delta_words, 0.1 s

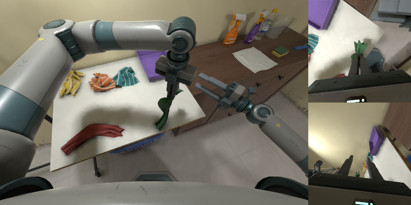R 205 455 422, -75 0 66, 0 100 0, 53. L 70 454 339, 0 100 0, 87 0 -48, 6. Base. Head 0 56. Camera 1444, 0 83 56, 100 0 0

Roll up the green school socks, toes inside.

R left 32 down 2 near 2 ccw 3 close 4 L right 6 away 8 ccw 2 close 2 B500500500 E500500
